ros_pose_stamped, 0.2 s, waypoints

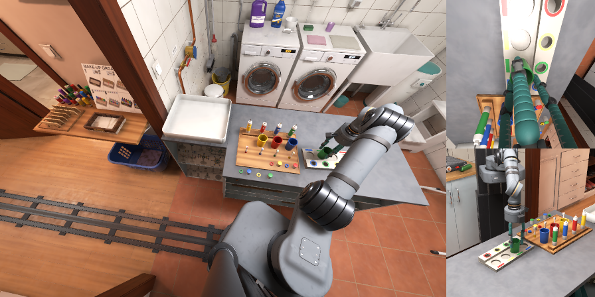R 688 -52 75, 0 0 -100, -26 -97 0, 59. Base. Camera -5 207 839, 41 29 -87, 57 -82 0
pose: {position: {x: 0.6879, y: -0.0520, z: 0.0746}, orientation: {x: 0.992, y: -0.129, z: 0.001, w: 0.001}}
gripper: {position: 0.0592}
base: {forward: 0.0000, left: 0.0000, turn_left: 0.000}

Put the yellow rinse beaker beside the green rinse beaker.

pose: {position: {x: 0.6878, y: -0.0522, z: 0.0742}, orientation: {x: 0.992, y: -0.124, z: -0.002, w: -0.002}}
gripper: {position: 0.0613}
base: {forward: 0.0000, left: -0.0001, turn_left: 0.000}
